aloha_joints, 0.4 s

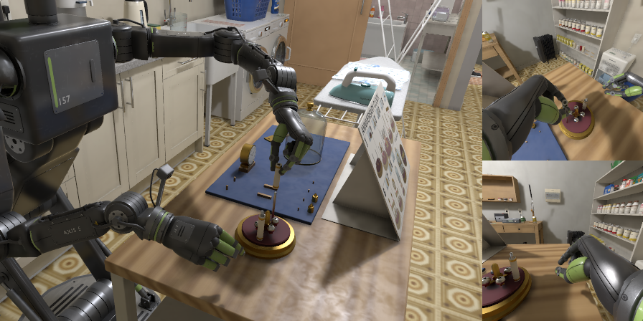R joints 13 13 -15 106 4 -39 51, 589 -128 77, 58 50 -64, 82 -36 46, 0, tips 15 37 124, 16 57 126, 6 44 75, -10 40 66, -21 39 59. L joints 90 38 -93 81 102 -39 29, 600 68 171, -14 -51 -85, -95 32 -3, 1, tips 15 -35 124, 16 -58 125, 6 -45 63, -10 -43 56, -22 -42 51. Torso joints 436. Base. Camera 814 -677 596, -34 81 -47, 91 41 6
[1.573, 0.657, -1.629, 1.411, 1.776, -0.677, 0.512, 0.01, 0.015, -0.035, 0.124, 0.016, -0.058, 0.125, 0.006, -0.045, 0.063, -0.010, -0.043, 0.056, -0.022, -0.042, 0.051, 0.222, 0.229, -0.259, 1.843, 0.076, -0.673, 0.895, 0.00, 0.015, 0.037, 0.124, 0.016, 0.057, 0.126, 0.006, 0.044, 0.075, -0.010, 0.040, 0.066, -0.021, 0.039, 0.059, 0.436, 0.000, 0.000, 0.000]

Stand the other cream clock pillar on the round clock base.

[1.553, 0.670, -1.628, 1.428, 1.760, -0.639, 0.509, 0.00, 0.016, -0.047, 0.120, 0.018, -0.046, 0.121, 0.006, -0.045, 0.063, -0.010, -0.044, 0.056, -0.021, -0.041, 0.052, 0.222, 0.229, -0.259, 1.842, 0.076, -0.672, 0.896, 0.00, 0.015, 0.037, 0.124, 0.016, 0.057, 0.126, 0.006, 0.044, 0.075, -0.010, 0.041, 0.066, -0.021, 0.039, 0.059, 0.436, 0.000, 0.000, 0.000]
